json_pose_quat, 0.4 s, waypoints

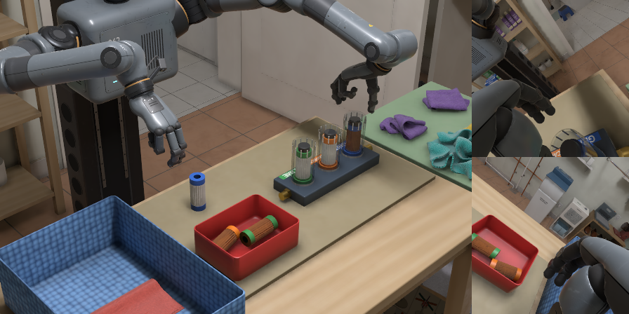R 537 -206 1078, 0 0 -100, 100 0 0, 48, tips 17 14 123, 26 79 125, 6 79 125, -13 40 67. L 589 349 1024, -1 0 -100, 98 20 -1, 71, tips 17 -3 124, 28 -90 125, 6 -90 125, -13 -40 66. Base. Camera 1737 -1019 1990, -64 54 -54, 65 76 -1
{"right": {"position": [0.537, -0.206, 1.078], "rotation": [0.002, 0.707, 0.707, -0.001], "gripper": 0.048, "thumb": [0.017, 0.014, 0.123], "index": [0.026, 0.079, 0.125], "middle": [0.006, 0.079, 0.125], "ring": [-0.013, 0.040, 0.067]}, "left": {"position": [0.589, 0.349, 1.024], "rotation": [0.003, -0.631, -0.776, 0.002], "gripper": 0.071, "thumb": [0.017, -0.003, 0.124], "index": [0.028, -0.090, 0.125], "middle": [0.006, -0.090, 0.125], "ring": [-0.013, -0.040, 0.066]}, "base": [0.000, 0.000, 0.000]}

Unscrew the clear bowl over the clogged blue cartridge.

{"right": {"index": [0.027, 0.079, 0.125], "ring": [-0.013, 0.040, 0.066]}, "left": {"position": [0.590, 0.350, 0.978], "index": [0.027, -0.090, 0.125]}}
